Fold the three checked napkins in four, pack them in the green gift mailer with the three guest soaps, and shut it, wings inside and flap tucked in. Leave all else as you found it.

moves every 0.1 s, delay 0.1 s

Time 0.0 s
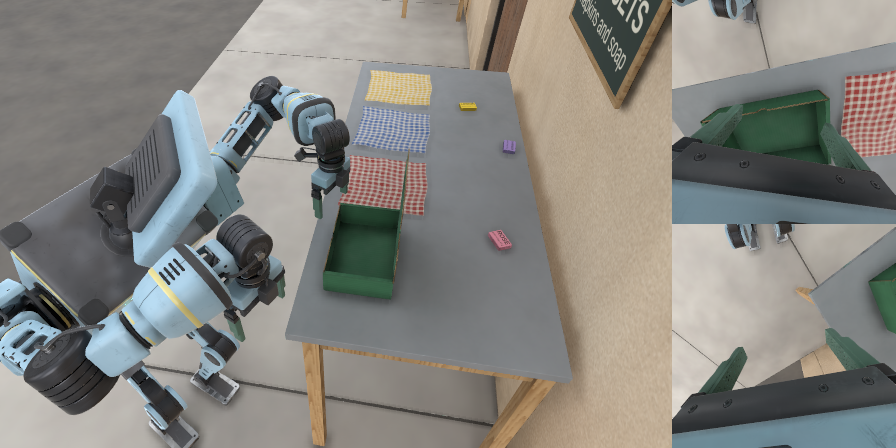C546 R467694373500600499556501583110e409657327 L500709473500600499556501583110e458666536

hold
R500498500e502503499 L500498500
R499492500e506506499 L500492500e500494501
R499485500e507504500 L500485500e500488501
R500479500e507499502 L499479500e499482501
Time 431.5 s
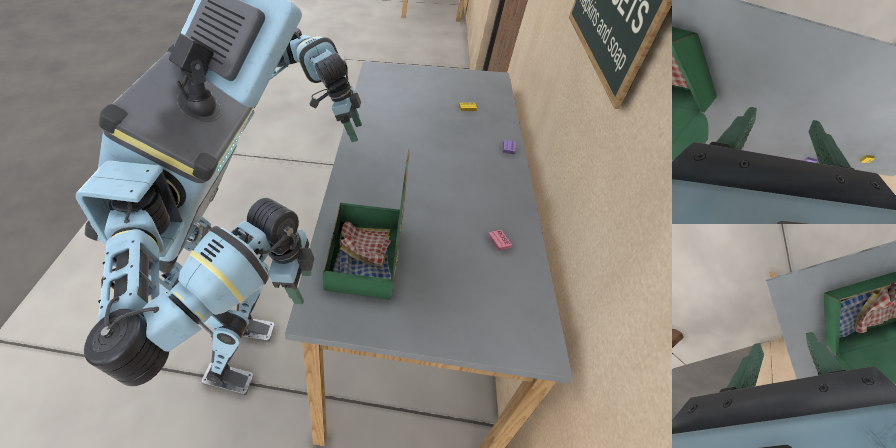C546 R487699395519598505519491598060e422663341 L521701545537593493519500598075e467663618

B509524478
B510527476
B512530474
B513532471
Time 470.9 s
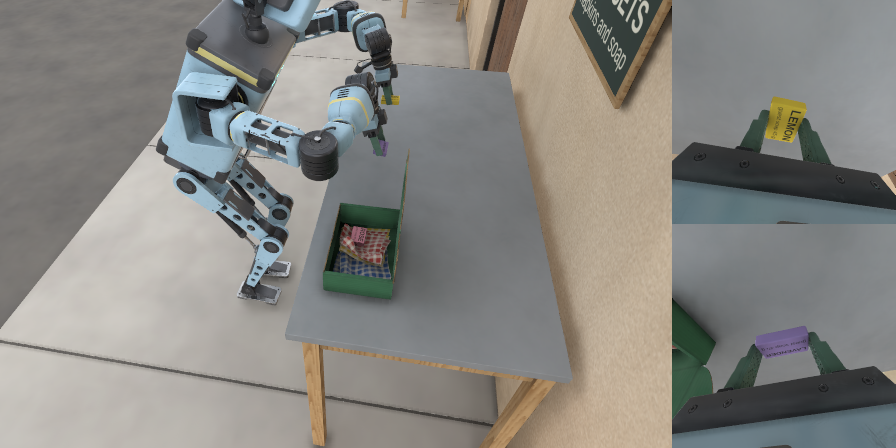C546 R540713540534594494517500599065e493669473 L551710610527596495517500599042e513665687

B499469500
B500467500
B500466500
B500465500
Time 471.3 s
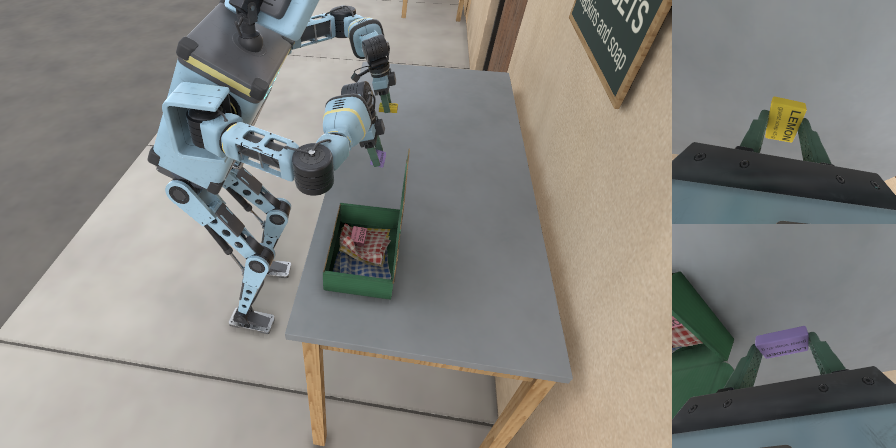C546 R537713526534594494517500599065e491669460 L549710596527596495517500599042e510665674

B499464500
B499463500
B499462500
B500461500
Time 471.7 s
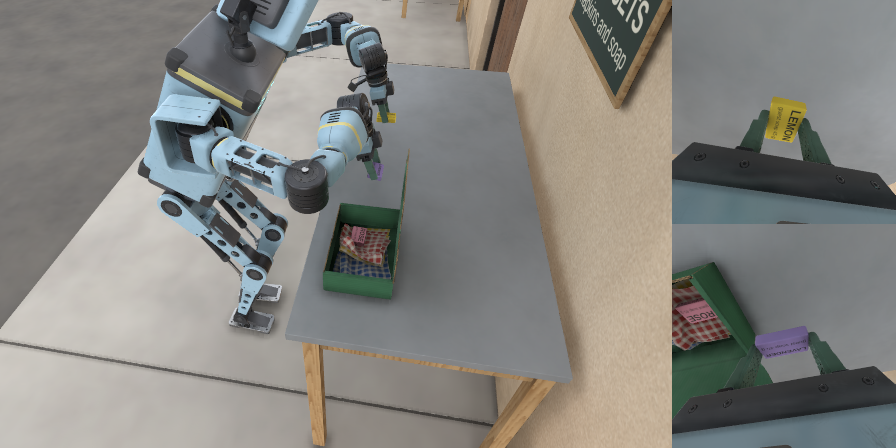C546 R534713510534594494517500599065e488669444 L546710580527596496517500599042e507665658

B500461500
B499461500
B499461500
B499461500
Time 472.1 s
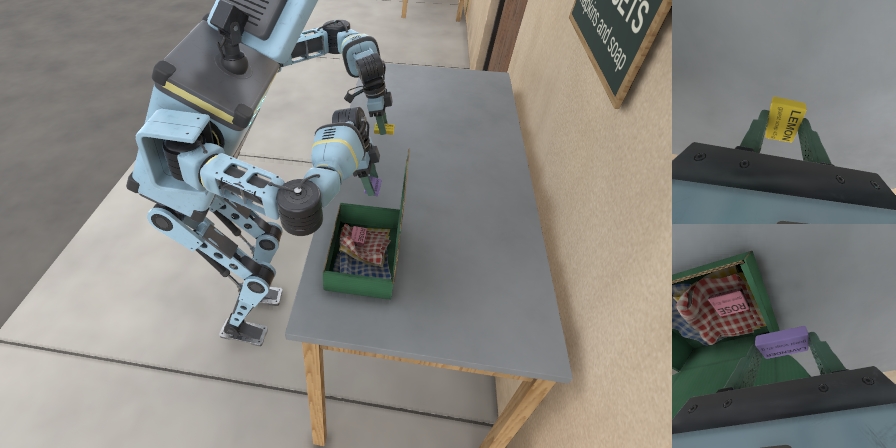C546 R531713493534594494517500599065e485669427 L543710563527596496517500599042e504665641

B499461500
B500462500
B500463500
B499464500
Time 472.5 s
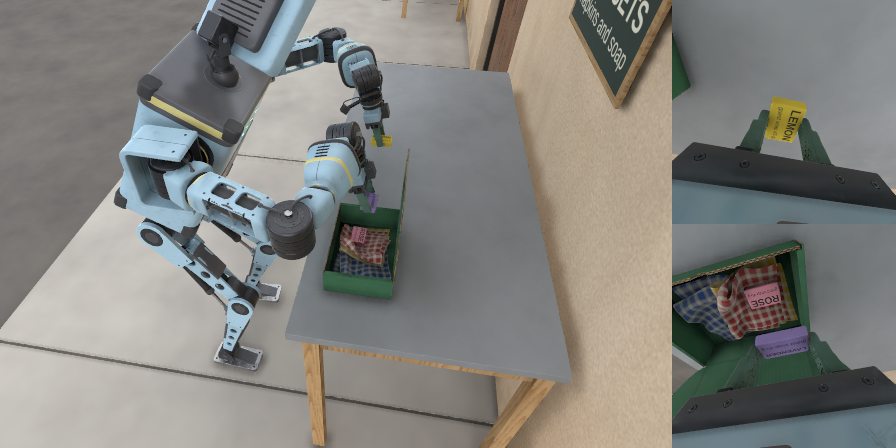C546 R527713476534594494517500599065e482669410 L539710546527596496517500599042e501665624

B499466500
B500467500
B500468500
B499470500
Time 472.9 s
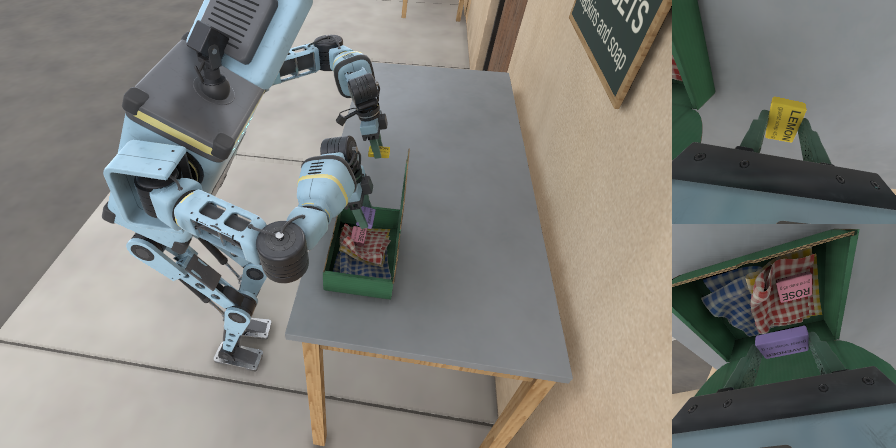C546 R525713461534594494517500599065e479669395 L536710531527596496517500599042e498665609

B499472500
B500473500
B500475500
B500478500
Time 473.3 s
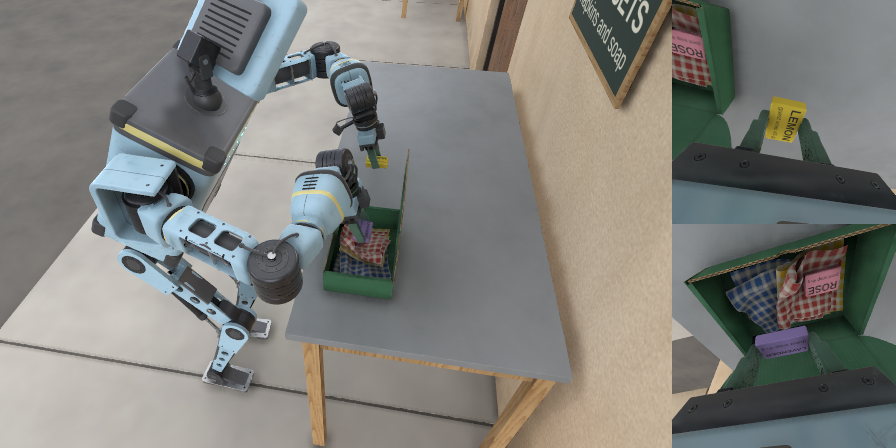C546 R522713449534594494517500599065e476669382 L534710519527596496517500599042e496665596

B500480500
B499483500
B499485500
B500488500
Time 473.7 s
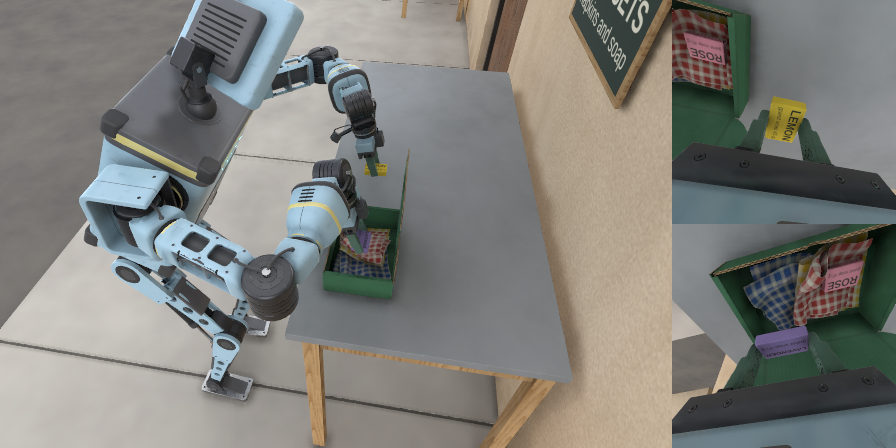C546 R521713441534594494517500599065e475669373 L533710510527596496517500599042e494665587

B500490500
B500493500
B500496500
hold
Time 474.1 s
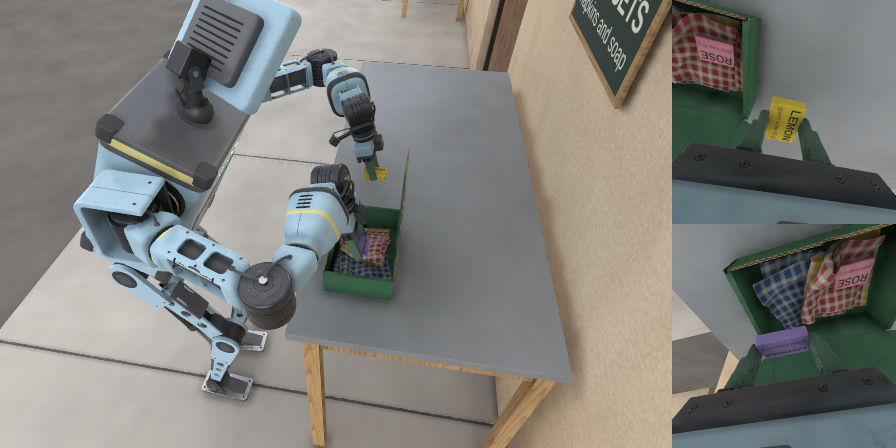C546 R520713437534594494517500599065e474669369 L532710506527596496517500599042e493665583

hold
hold
hold
hold
R501504501
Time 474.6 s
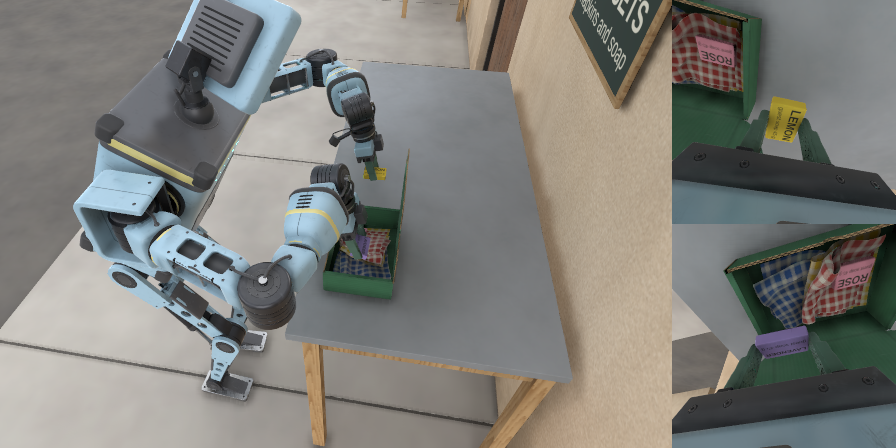C546 R520713437534594494517500599065e474669369 L532710507527596496517500599042e493665582

R503508502
R505516503
R507522504500501499500
R507526504
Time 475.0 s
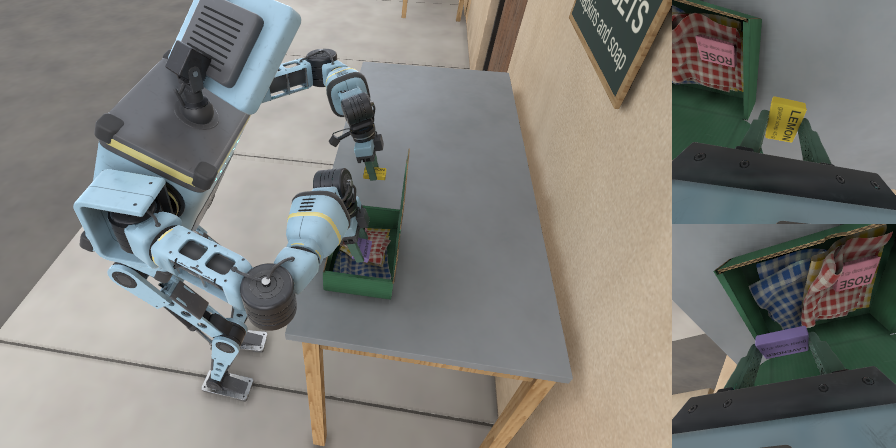C546 R522718438534594494517500599065e474671370 L532710507527596496517500599042e493665582

R507527504500500499500
R505525503500500499500
R502522501
R501520500e499507501
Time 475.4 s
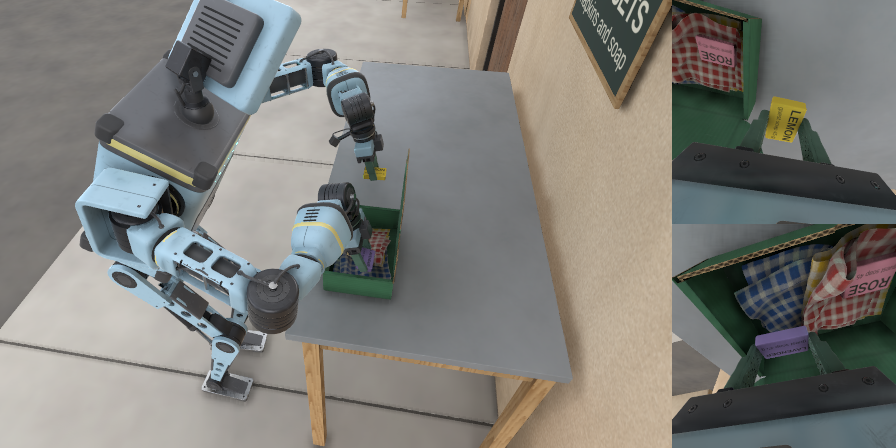C546 R524730439535593494518500598065e475678372 L532710507527596496517500599042e493665582

R501519500
R501517500
R500516500
R500512500
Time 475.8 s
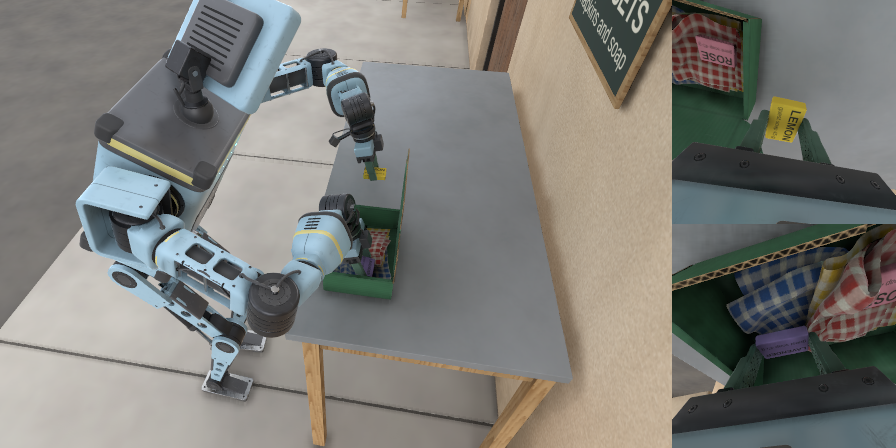C546 R524738439535593494518500598065e474682372 L532710507527596496517500599042e493665582

R500510500
R500506500
R500503500
hold
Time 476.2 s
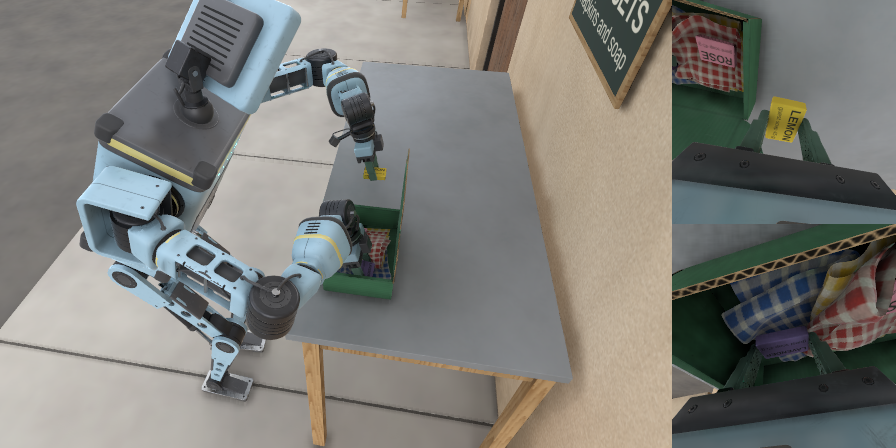C546 R524742439535593494518500598065e474684373 L532710507527596496517500599042e493665582

hold
hold
R500499500500500500507
hold
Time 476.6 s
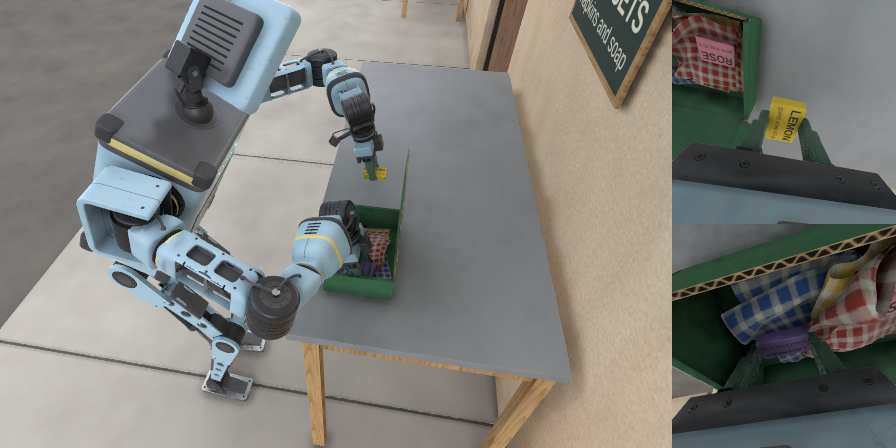C546 R524742439535593494518500598065e474684373 L532710507527596496517500599042e493665582

R500500500
hold
hold
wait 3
R500497500
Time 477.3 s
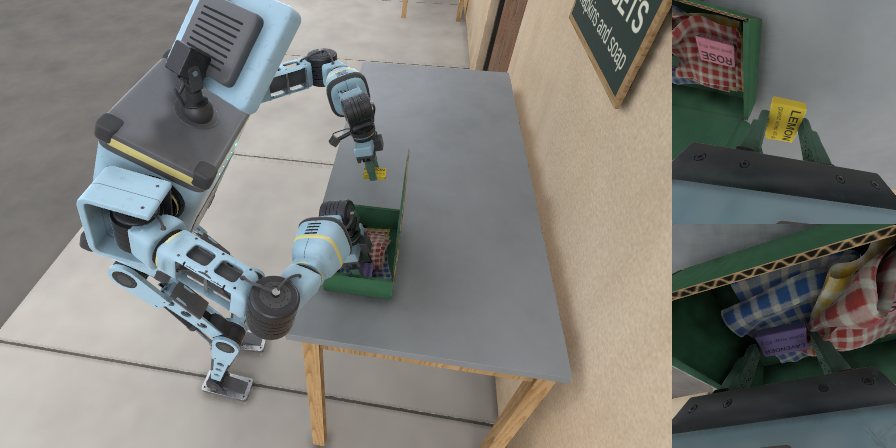C546 R524742439535593494518500598072e474684373 L532710507527596496517500599042e493665582

R499493500
R498486500
R496479500
R495473500e502484497 L500500499
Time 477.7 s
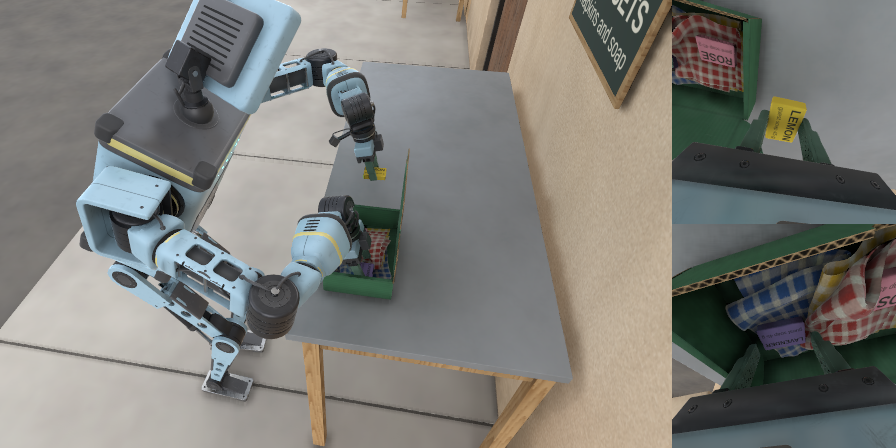C546 R524737440535593494518500598072e474683372 L532710507527596496517500599042e493665582

R495470501e502482497 L500500497
R494471501e502484499 L499500491
R494472501 L499501483
R494475498500498499497 L499502476
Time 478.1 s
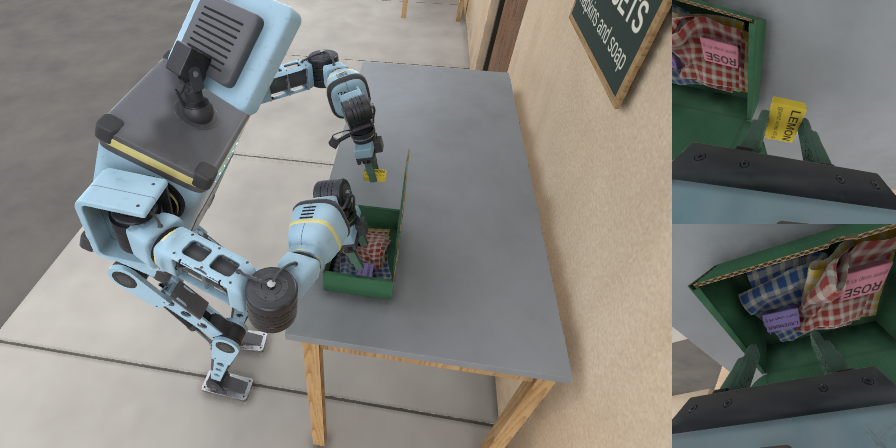C546 R521724440535593494518500598072e475676371 L532710504527596496517500599042e494665581

R493478495500493497500 L499503472500501500500
R492479491500489495497 L499504470
R490480485500489495500 L500505468
R488481480500489495497 L502506465e512500469
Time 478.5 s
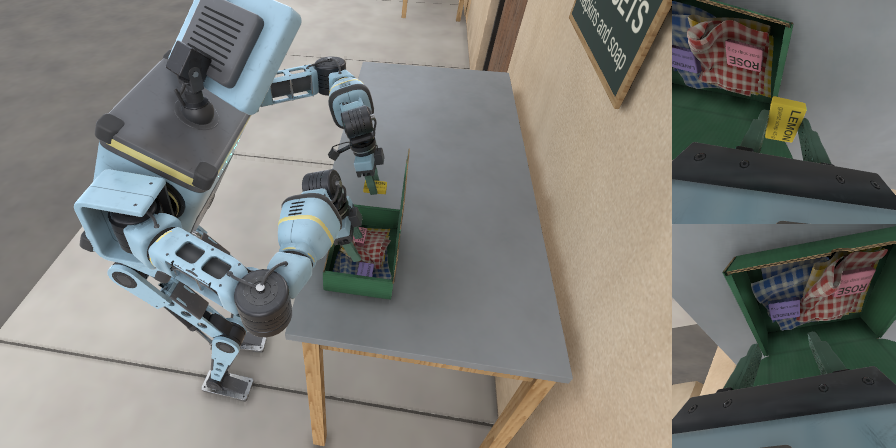C546 R518714437541591498506499600066e472671366 L531712491527596495518500598042e500666571

R487482477500489495500 L503507462e511500467
R487482475500489495497 L503508463e510503465
R487483474500488495500 L502511466e507505470
R489483475500489495497 L502512474
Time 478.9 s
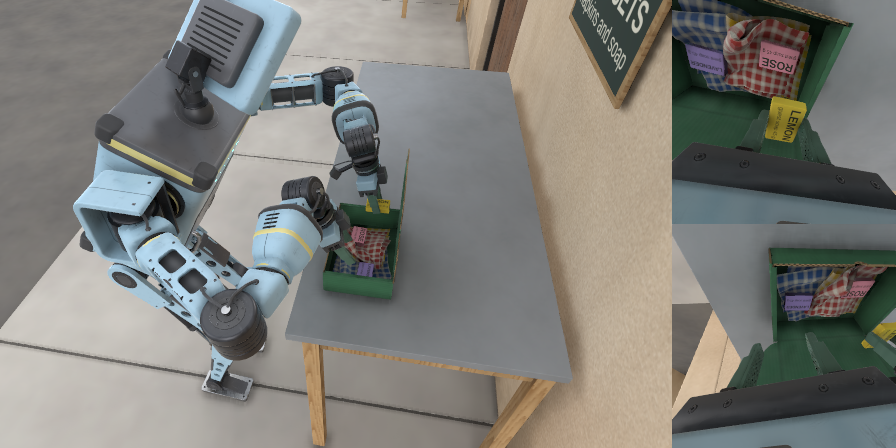C546 R512706426547588506489499599060e462668353 L533716475527596496518500598042e505667556

R491483478500489495500 L502512484
R491486481501489496497 L501515493
R493486483502489496500 L501515497
R494486485502489496497 L501518499
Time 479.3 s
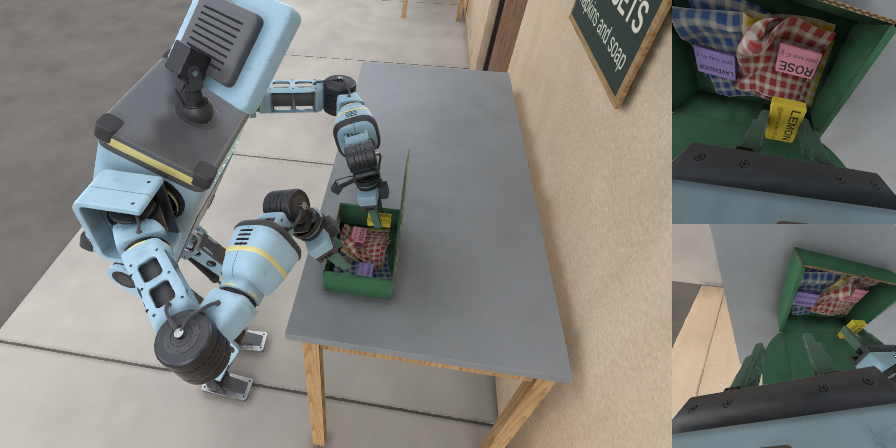C546 R508699417552584516472500596054e447666342 L533721469527596495518500598042e506670548

R494487485502489496500 L501520499
R494487486502489496497 L501521499
R495487487502489496500 L500523499
R495488487502489496497 L500523500e499510500
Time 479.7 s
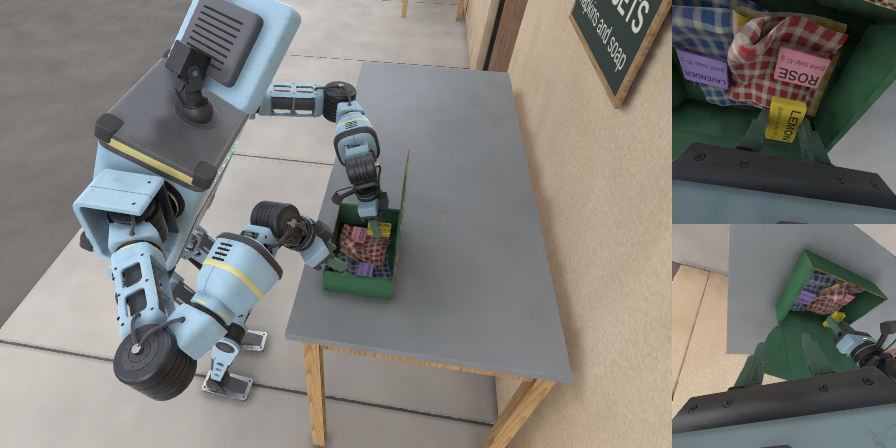C546 R506693410553580527456499590048e434666335 L534730468527596495518500598042e506675547

R496489487502489496500 L500522500e499508500
R496489488502489495497 L500516500e499508500
R496490489502488495500 L500511500e500504499
R497493492502491497497 L500506500e500502500
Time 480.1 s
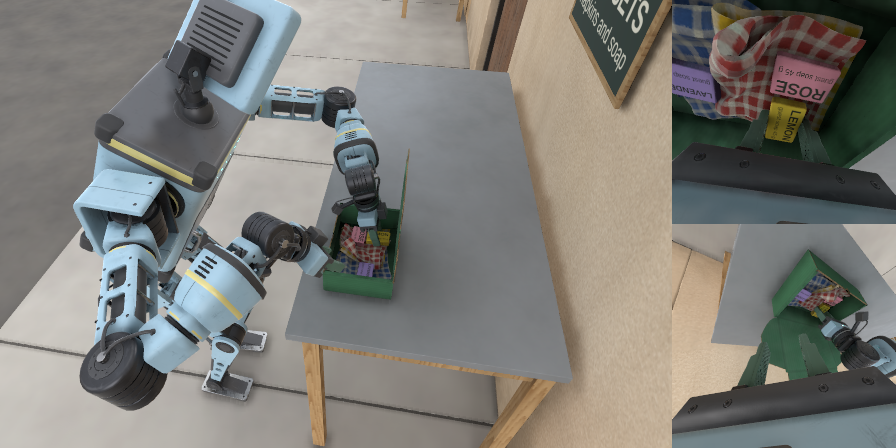C546 R504688405553576539441500581042e423666331 L534739468527596495518500598042e505679547

R499496497501496499500
R500499500500499500497 L500501500
hold
R500501500500500500497
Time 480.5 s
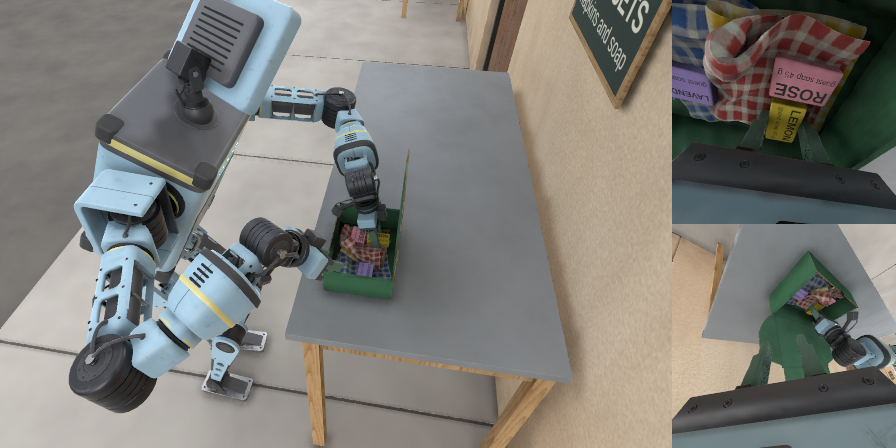C546 R503687403551574543436500577036e419666330 L534740468527596495518500598042e506680547

hold
R500500500500500500497
hold
L500500500500500500511
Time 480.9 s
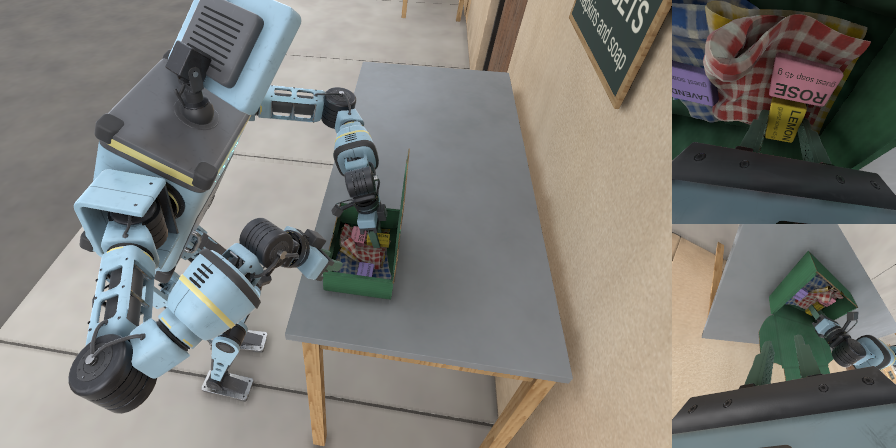C546 R503687403551574543436500577030e419666330 L534740468527596495518500598042e505680547

hold
hold
hold
hold
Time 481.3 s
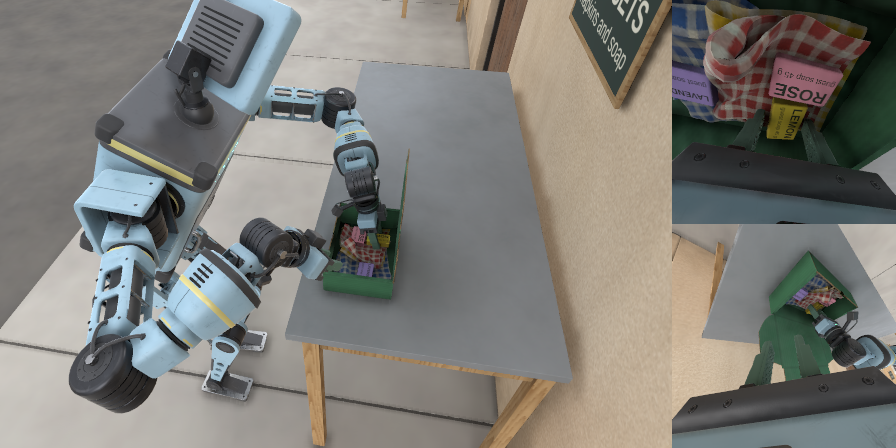C546 R503687403552574543436500577030e419666330 L534740468527596495518500598053e506680547

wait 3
L500497500
L499493500
L498486500
L497479501
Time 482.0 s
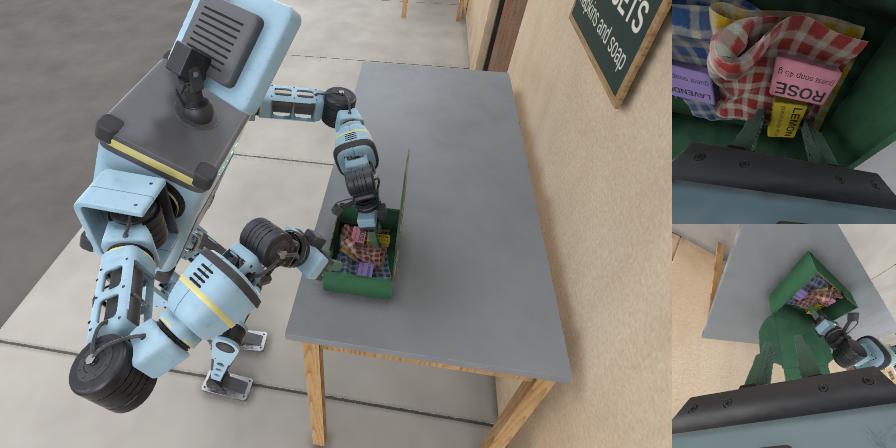C546 R503687403552574543436500577030e419666330 L534739468527596495518500598053e506679547

L496473501
L495470501
L494470502
L494472502e501483502
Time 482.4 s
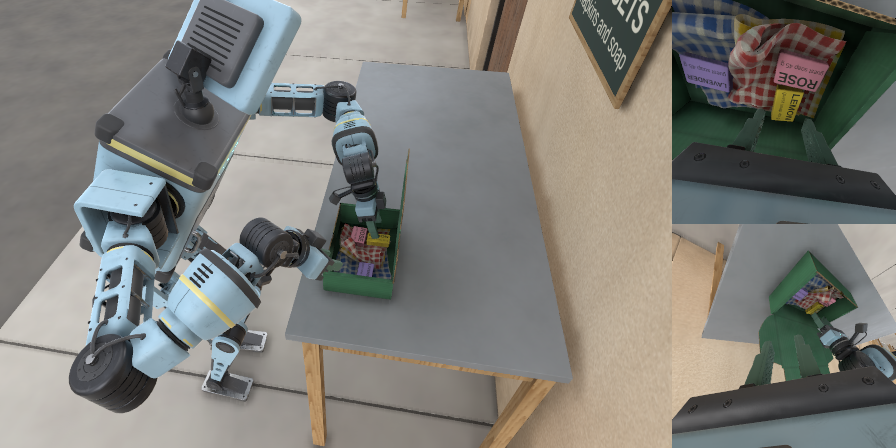C546 R503687403552574543436500577030e419666330 L532727468527596495518500598053e506674548

Re499497501 L494475503499503498497e500484506
L494478506498507496500
L495480513497510494500
L495481520497511493500
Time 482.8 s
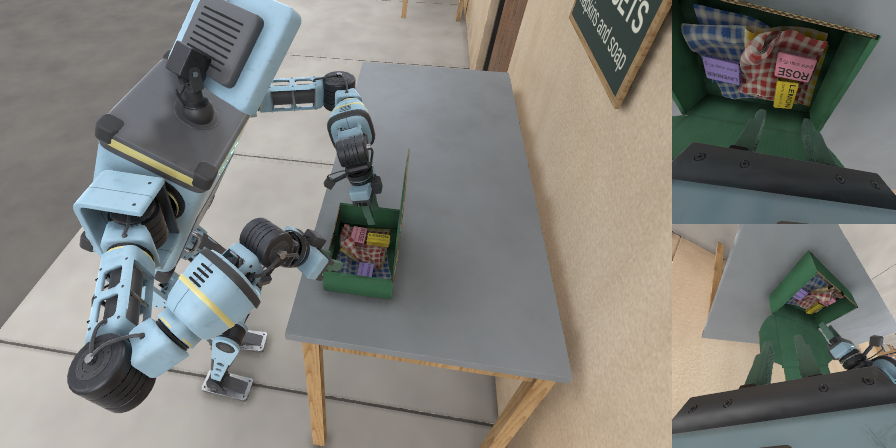C546 R503687403552574543436500577030e419665330 L529716470530595492523501597050e506668552

L494481526497511493497
L494481529497511494500
L494482531498511494500
L495483532498511493500
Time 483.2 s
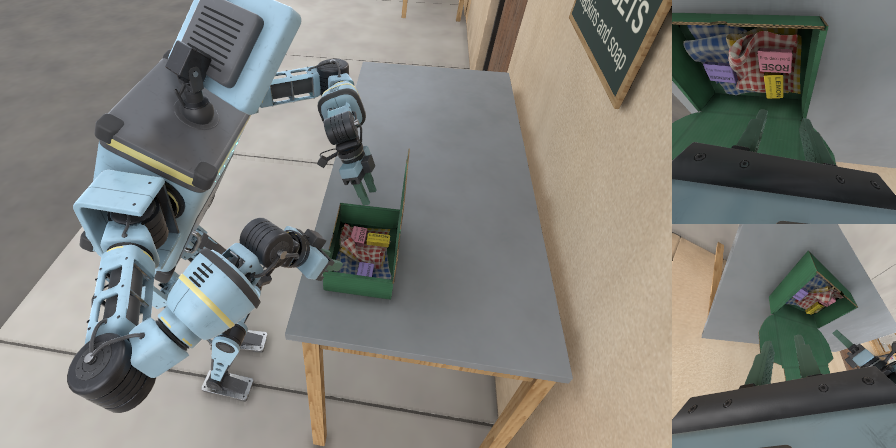C546 R503687403551574543436500577030e419666330 L527708481537591482539502592047e501665568

L496484531497511493497e475494544
L497485529497511494500e474496539
L498485525497511495497e474499535
L498486521497512496500
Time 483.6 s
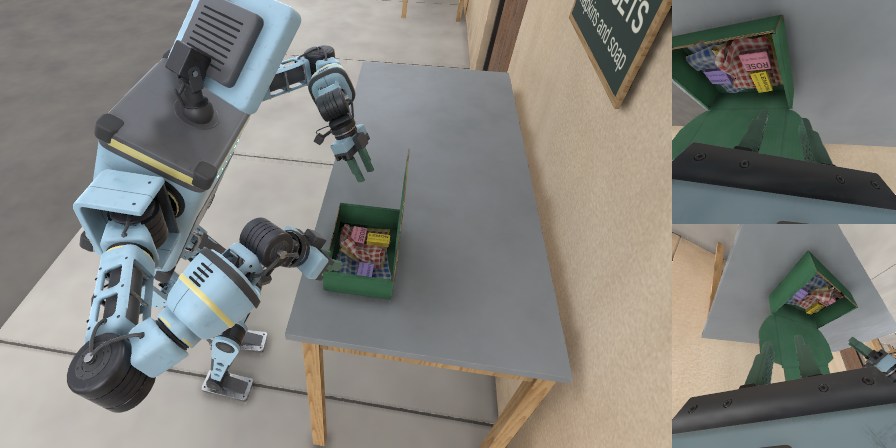C546 R503687403552574543436500577030e419665330 L525700495543586472555500584044e490664586

L499486519497511496497
L499487518497511497500
L499487518497511497500
L499487517497511497500
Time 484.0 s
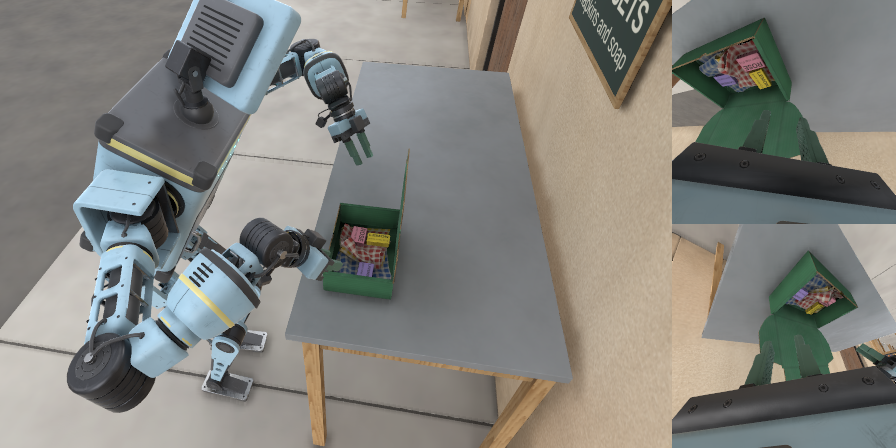C546 R503687403552574543436500577030e419665330 L524694503542582460569501573038e479664599

L499488516497511497497
L500488516496511497500
L500490515496511498497
L501490514497511497500
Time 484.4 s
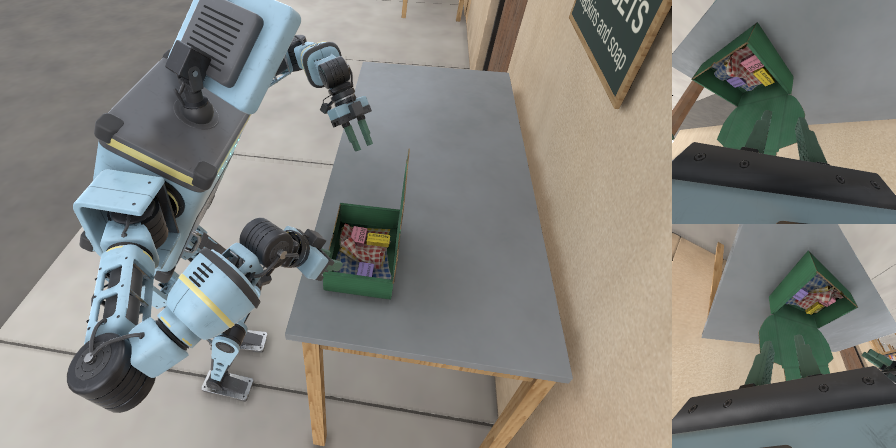C546 R503687403552574543436500577030e419665330 L523688511538577449580501560035e469664606

L501492511498509497500
hold
hold
hold
